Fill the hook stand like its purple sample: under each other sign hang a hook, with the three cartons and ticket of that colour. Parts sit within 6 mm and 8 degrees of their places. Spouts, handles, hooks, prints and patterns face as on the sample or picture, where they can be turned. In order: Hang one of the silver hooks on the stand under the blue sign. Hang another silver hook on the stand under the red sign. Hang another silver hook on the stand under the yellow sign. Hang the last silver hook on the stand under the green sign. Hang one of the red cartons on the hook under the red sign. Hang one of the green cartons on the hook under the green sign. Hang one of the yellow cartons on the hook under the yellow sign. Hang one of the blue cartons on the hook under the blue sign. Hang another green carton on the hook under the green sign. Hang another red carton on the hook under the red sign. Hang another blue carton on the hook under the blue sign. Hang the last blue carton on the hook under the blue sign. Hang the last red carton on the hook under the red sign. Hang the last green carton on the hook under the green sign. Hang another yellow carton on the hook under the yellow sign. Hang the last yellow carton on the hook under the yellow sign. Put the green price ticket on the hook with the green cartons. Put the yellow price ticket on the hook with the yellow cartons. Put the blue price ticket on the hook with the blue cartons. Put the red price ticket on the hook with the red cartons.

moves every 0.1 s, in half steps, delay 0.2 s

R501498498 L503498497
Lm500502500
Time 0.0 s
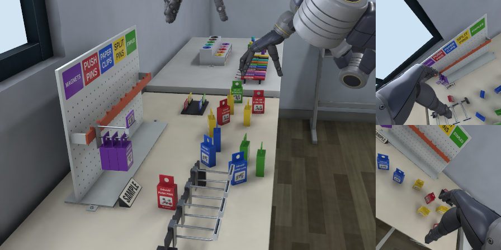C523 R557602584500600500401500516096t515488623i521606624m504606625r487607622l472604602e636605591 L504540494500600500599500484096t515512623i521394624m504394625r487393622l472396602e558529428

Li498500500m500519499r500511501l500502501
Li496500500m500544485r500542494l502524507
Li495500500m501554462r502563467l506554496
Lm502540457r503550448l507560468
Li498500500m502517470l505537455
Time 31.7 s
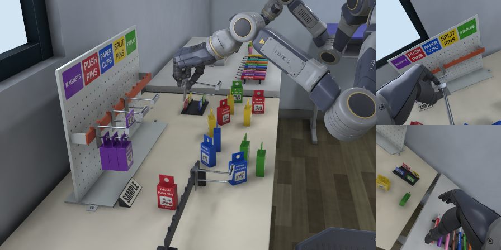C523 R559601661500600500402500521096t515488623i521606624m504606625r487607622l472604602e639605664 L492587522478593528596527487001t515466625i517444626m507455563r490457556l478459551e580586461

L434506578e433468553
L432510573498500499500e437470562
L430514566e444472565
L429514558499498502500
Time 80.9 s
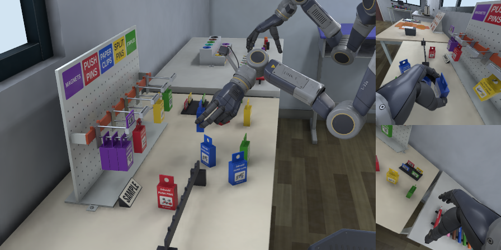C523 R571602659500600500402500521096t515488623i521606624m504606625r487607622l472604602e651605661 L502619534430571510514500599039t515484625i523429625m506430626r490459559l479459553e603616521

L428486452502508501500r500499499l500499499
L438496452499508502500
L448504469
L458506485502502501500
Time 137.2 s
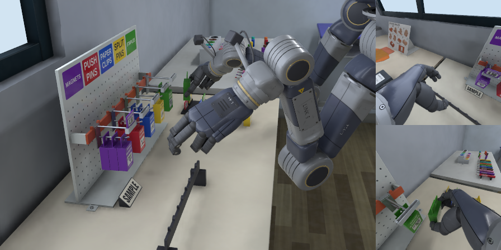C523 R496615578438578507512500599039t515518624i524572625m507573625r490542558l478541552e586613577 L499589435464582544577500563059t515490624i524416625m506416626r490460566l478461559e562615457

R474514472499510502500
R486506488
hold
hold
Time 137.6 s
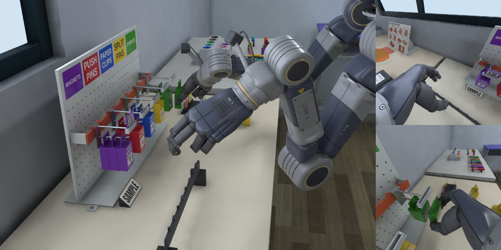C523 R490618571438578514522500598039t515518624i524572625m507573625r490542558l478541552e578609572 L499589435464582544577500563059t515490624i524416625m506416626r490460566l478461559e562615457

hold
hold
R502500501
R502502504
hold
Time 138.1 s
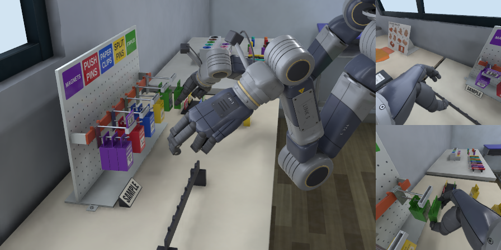C523 R490617571438577513521500598039t515518624i524572625m507573625r490542558l478541552e578609572 L499589435464582544577500563059t515490624i524416625m506416626r490460566l478461559e562615457

hold
hold
R486500504497502500500
R469502508496502499500
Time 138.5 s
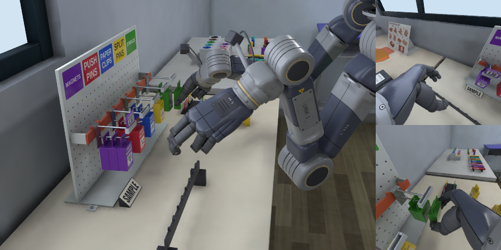C523 R490618572438578513521500598039t515518624i524572625m507573625r490542558l478541552e579609572 L499589435464582544577500563059t515490624i524416625m506416626r490460566l478461559e562615457

R471502507496502499500
R480502504e483484504
R485502505
R485502505
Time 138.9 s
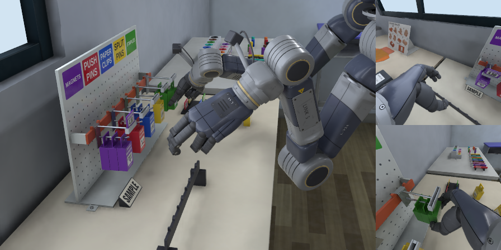C523 R484619573439578512523503597039t515518624i524572625m507573625r490542558l478541552e574606572 L499589435464582544577500563059t515490624i524416625m506416626r490460566l478461559e562615457

R486504504
R486502504
R492500503
R499500502t502506499i500497499m499497499
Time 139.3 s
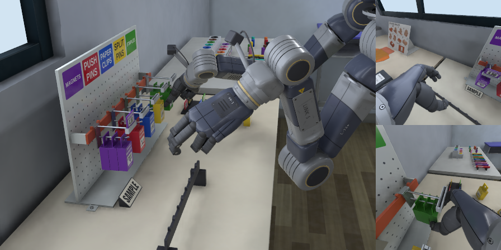C523 R481620574439578512523503597039t515518624i524572625m507573625r490542558l478541552e572604572 L499589435464582544577500563059t515490624i524416625m506416626r490460566l478461559e562615457

R503500500t501502500i500499500m500499500
R503500500t500499500i500501500m500501500
Rt499498500i500502500m500503500
Rt499497500i500503500m500504500
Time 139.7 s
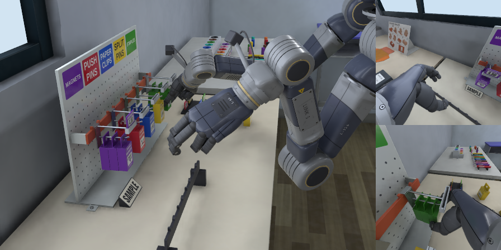C523 R480620574439578512523503597041t516517625i524573625m506574625r490542558l478541552e572604572 L499589435464582544577500563059t515490624i524416625m506416626r490460566l478461559e562615457

Rt500496500i500504500m500504500
Rt500493500i500509500m500508500r500500502l500500502
Rt500495500l500499503
Ri499505500r500499506
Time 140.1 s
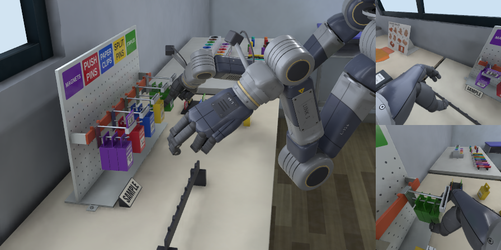C523 R480620574439578512523503597051t515513625i524579625m506579625r490542558l478541552e572604572 L499589435464582544577500563059t515490624i524416625m506416626r490460566l478461559e562615457

Rl501497504
Rr500499505l501498503
R511496499l501499503
R534494495
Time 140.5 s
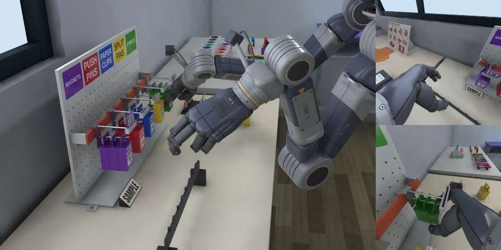C523 R480620574439578512523503597059t515510625i523584625m506584625r491541564l479538557e572604572 L499589435464582544577500563059t515490624i524416625m506416626r490460566l478461559e562615457

R559492493
R580488495500502500500l500501501
R597486501501502498500
R604486507e562536511
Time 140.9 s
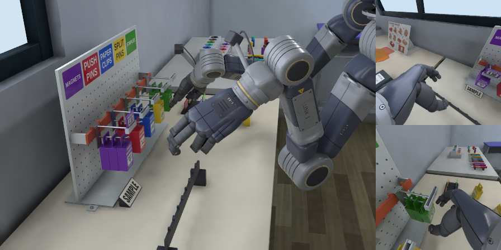C523 R491618573439578512523503597059t515510625i523584625m506584625r491540566l479539559e579610573 L499589435464582544577500563059t515490624i524416625m506416626r490460566l478461559e562615457

R607486513501502498500e567534510
R609486517 L502498501
R609486517500502497500
R608488519e587536466
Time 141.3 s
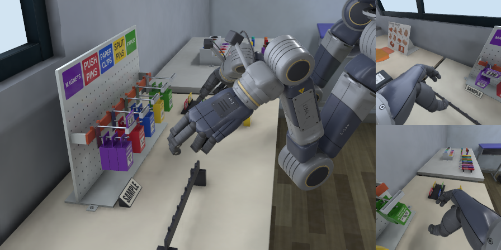C523 R514615575440579513524502597059t515510625i523584625m506584625r491540566l479539559e595618574 L499589435464582544577500563059t515490624i524416625m506416626r490460566l478461559e562615457

R609492520503502497500
R611496518
R608498516
R602502513501502498500
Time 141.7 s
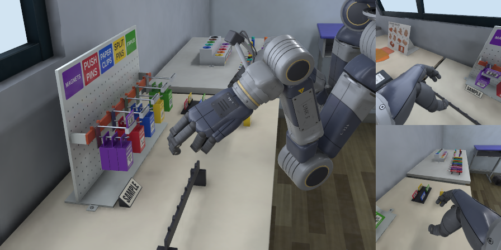C523 R538613579441580514525501597059t515510625i523584625m506584625r491540566l479539559e616624565 L499589435464582544577500563059t515490624i524416625m506416626r490460566l478461559e562615457

R587508512e623482402
R566516509501502498500e607468412
R542520507e576470439
R520514504
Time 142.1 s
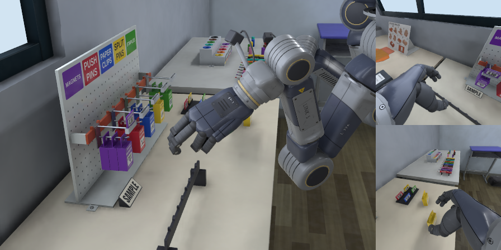C523 R556615581442580515525501597059t515510625i523584625m506584625r491540566l479539559e642621545 L499589435464582544577500563059t515490624i524416625m506416626r490460566l478461559e562615457

hold
hold
hold
R492520503
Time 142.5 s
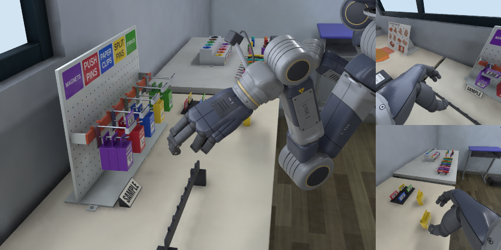C523 R558617582442580515526500597059t515510625i523584625m506584625r491540566l479539559e647619541 L499589435464582544577500563059t515490624i524416625m506416626r490460566l478461559e562615457

R482544506
R475558508
R472562508
R472562508502500501500
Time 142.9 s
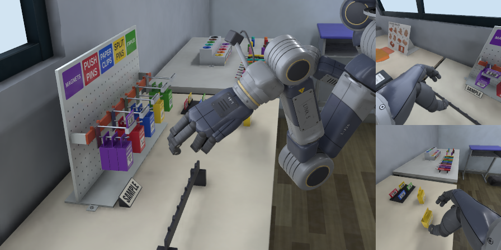C523 R555625583442580515526500597059t515510625i523584625m506584625r491540566l479539559e648618540 L499589435464582544577500563059t515490624i524416625m506416626r490460566l478461559e562615457

R474560509t500504500i500496500m500496500
R479550509t500505500i500495500m500495500
R485536505i500495500m500495500
R493518502t500504500i500495500m500495500
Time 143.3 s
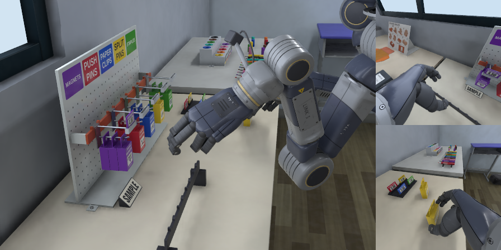C523 R549638585442580516526500597053t515512625i523580625m506581625r491540566l479539559e647619540 L499589435464582544577500563059t515490624i524416625m506416626r490460566l478461559e562615457

Rt500504500i500495500m500495500
R503500500t500504500i500495500m500495500
Rt500504500i500495500m500495500
Rt500504500i500495500m500495500
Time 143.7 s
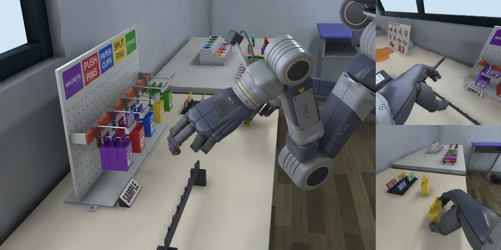C523 R548640585442580516526500597042t515517625i523574625m506574625r491540566l479539559e646619540 L499589435464582544577500563059t515490624i524416625m506416626r490460566l478461559e562615457

Rt500502500i500499500m500499500
R502498501t500507499i500498499m500499499r500500499l500500499
R500486500t500509498m500498499r500500497l500500497
R497472497t500509498i500496499m500496499
R481462492i500495500m500495499r500500497l501500497
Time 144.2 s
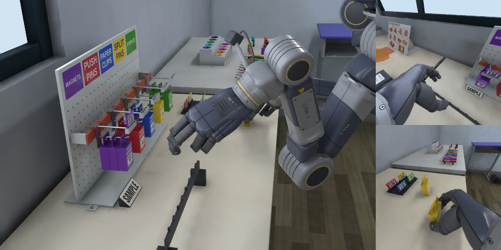C523 R548640585442580516526500597040t515518625i524573625m506573625r491540565l479539559e646619541 L499589435464582544577500563059t515490624i524416625m506416626r490460566l478461559e562615457

R461458485t501507499r499500497
R438460474l500501498
R424462466500498503500r500500497l500501498
R418468461
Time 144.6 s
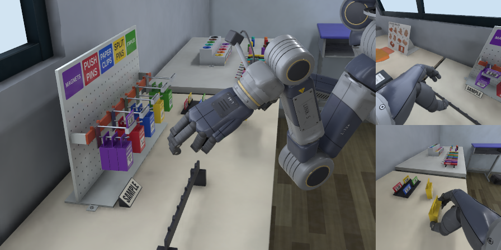C523 R541632582442580516526500597039t515518624i524572626m507573625r490540561l479539555e633624552 L499589435464582544577500563059t515490624i524416625m506416626r490460566l478461559e562615457

R417472455
R418472451500496500500i499496499r500501499l500501499
R418472448499496502500
R419476447
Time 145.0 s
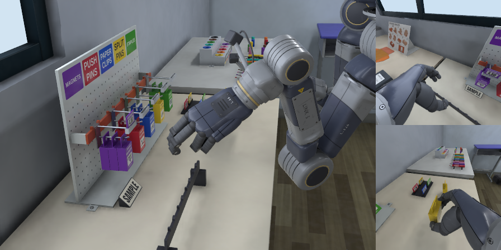C523 R523625573441579516525499597039t515518624i524572626m507572625r490540559l479540553e604622570 L499589436464582544577500563059t515490624i524416625m506416626r490460566l478461559e562615457

R422478444500498503500r499501499
R423480439
R426480439499496502500
R430484443499496502500
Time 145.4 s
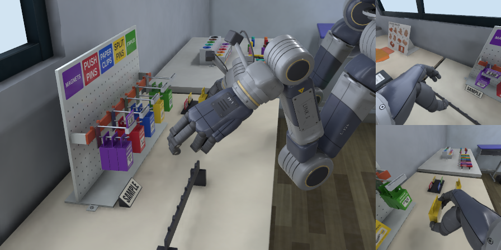C523 R505621561440578515524499597039t515518624i524572626m507572625r490542558l478541553e582613568 L499589435464582544577500563059t515490624i524416625m506416626r490460566l478461559e562615457

R435488450
R445494466500498503500
R456500484e469472487
R477502496
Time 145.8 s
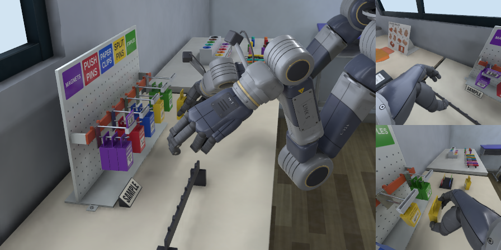C523 R489618549439578514522500598039t515518624i524572626m507572625r490542558l478541553e570604560 L499589435464582544577500563059t515490624i524416625m506416626r490460566l478461559e562615457

R494500500
hold
R503498503
hold
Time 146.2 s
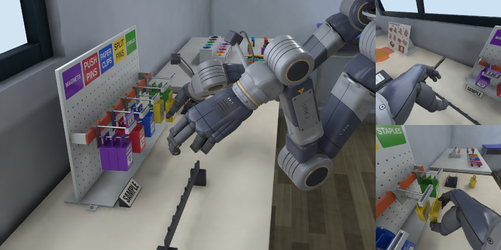C523 R485618547438578514522500598039t515518624i524572626m507572625r490542558l478541553e568602560 L499589435464582544577500563059t515490624i524416625m506416626r490460566l478461559e562615457

hold
R486498507
R471498512
R472498511
R481500507
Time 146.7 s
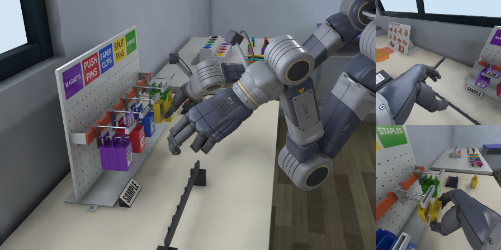C523 R481618549438578514522500598039t515518624i524572626m507572625r490542558l478541553e566600560 L499589435464582544577500563059t515490624i524416625m506416626r490460566l478461559e562615457

R483502504
R486504504
R488504505
R489502504t501506499i500497499m500497499
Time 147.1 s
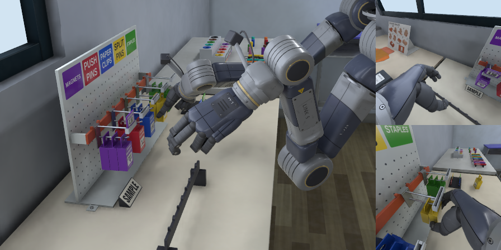C523 R477619550439578514522500598039t515518624i524572626m507572625r490542558l478541553e564598559 L499589435464582544577500563059t515490624i524416625m506416626r490460566l478461559e562615457

R495500503t500502500i500499500m500499500
R499500502t500499500i500501500m500501500
Rt500498500i500502500m500502500
Rt500497500i500503500m500504500
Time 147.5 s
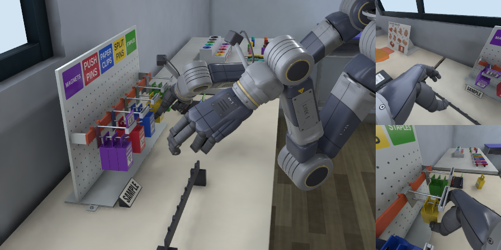C523 R475620550438578514522500598041t515517624i524573626m507573625r490542558l478541553e564598558 L499589435464582544577500563059t515490624i524416625m506416626r490460566l478461559e562615457

Rt500496500i500504500m500504500
Rt500494500i500509500m500509500r500500502l500498502
Ri500508500l500499504
Rr500499506
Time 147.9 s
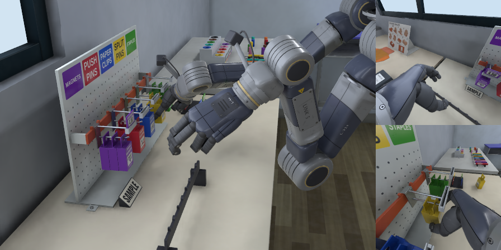C523 R475620550438578514522500598051t515513624i524578626m507579625r490542558l478541553e564598558 L499589435464582544577500563059t515490624i524416625m506416626r490460566l478461559e562615457

Rl500500503
Rr500499505
Rr500500502l501500502
Rr500500502
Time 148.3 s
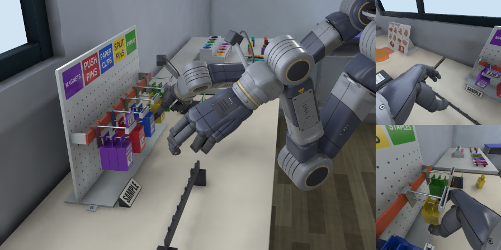C523 R475620550438578514522500598059t515510624i524584625m507584625r490540564l478540557e564598558 L499589435464582544577500563059t515490624i524416625m506416626r490460566l478461559e562615457

hold
Rl500499501
R520496498
R544494495500498500500
R568490500500496500500
R587486509498494499500
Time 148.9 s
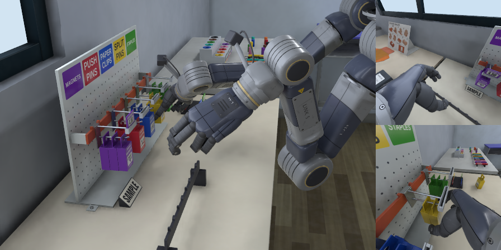C523 R478619550438578514521500598059t515510624i524584625m507584625r490540566l478539559e566600559 L499589435464582544577500563059t515490624i524416625m506416626r490460566l478461559e562615457

R597484525500492497500e557546544
R597482543501490498500
R591482560501490498500
R584482571500492497500
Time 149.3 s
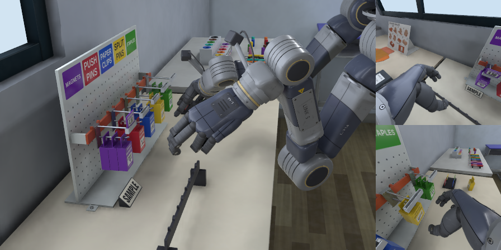C523 R496616553438578510516500599059t515510624i524584625m507584625r490540566l478539559e578610568 L499589435464582544578500563059t515490624i524416625m506416626r490460566l478461559e562615457

R577482579500492497500
R572482582501492498500e587530524
R569484585501492498500e590528511
R568486587500490497500e592528491
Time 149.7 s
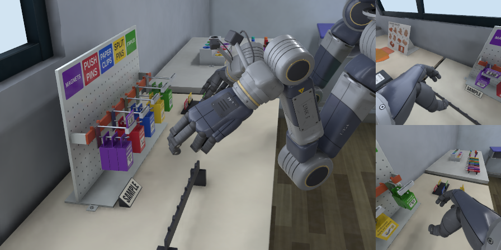C523 R514613568439579505509500600059t515510624i524584625m507584625r490540566l478539559e597618575 L499589435464582544578500563059t515490624i524416625m506416626r490460566l478461559e562615457

R568490587498492499500e590526472
R569492585500494500500
R569494585501496498500
R571498587
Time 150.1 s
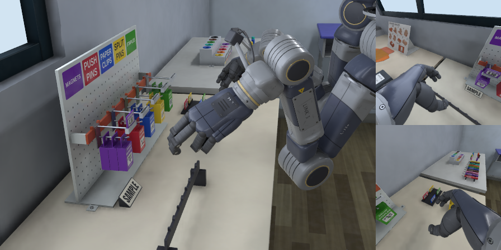C523 R528610587439580500502501600059t515510624i524584625m507584625r490540566l478539559e617624569 L499589436464582544578500563059t515490624i524416625m506416626r490460566l478461559e562615457

R567508581
R563518575
R543528558
R521538537
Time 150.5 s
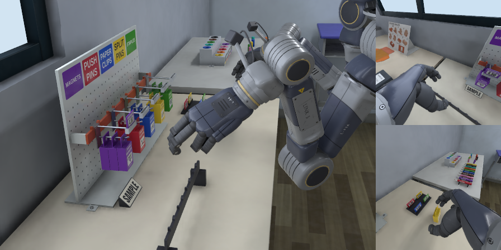C523 R543611605440580500500500600059t515510624i524584625m507584625r490540566l478539559e626625554 L499589435464582544577500563059t515490624i524416625m506416626r490460566l478461559e562615457

R506530518
R502512504
R502502501
hold
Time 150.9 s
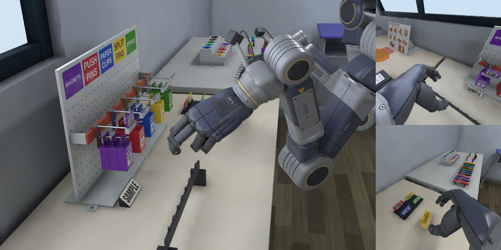C523 R547617612440580500500500600059t515510624i524584625m507584625r490540566l478539559e628624548 L499589435464582544577500563059t515490624i524416625m506416626r490460566l478461559e562615457

hold
R494514500
R483536499
R476552498
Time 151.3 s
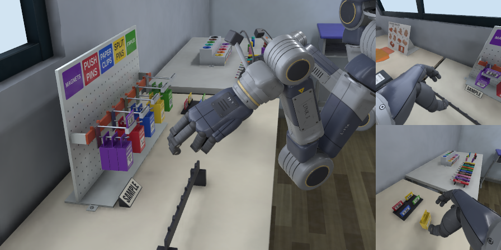C523 R546618612440580501501500600059t515510624i524584625m507584625r490540566l478539559e628624547 L499589435464582544577500563059t515490624i524416625m506416626r490460566l478461559e562615457

R472560499
R470562501
R472562499t500502500i500498500m500498500
R477552499t500506500i500495500m500495500
